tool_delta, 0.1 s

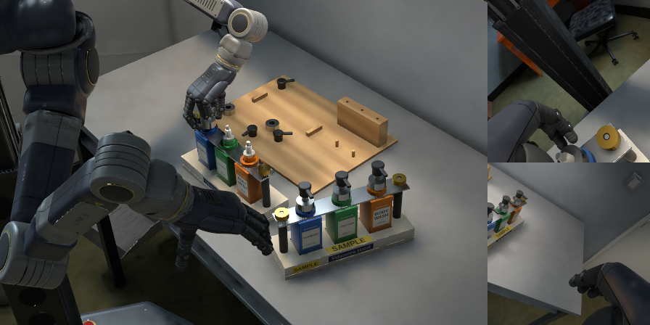R -90 775 763, 0 100 0, 92 0 38, 96, tips 15 -12 123, 21 106 124, 4 106 125, -13 107 122, -28 104 102. L -155 1002 1407, 0 100 0, 87 0 49, 38, tips 16 -21 124, 24 -73 125, 6 -74 125, -9 -40 59, -22 -39 54. Base. Camera 1160, -5 63 78, 100 7 0

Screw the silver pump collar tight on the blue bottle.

R499500501 L500499500500500449501t500500500i500499500m500500500r500500504l500500503 B500500500
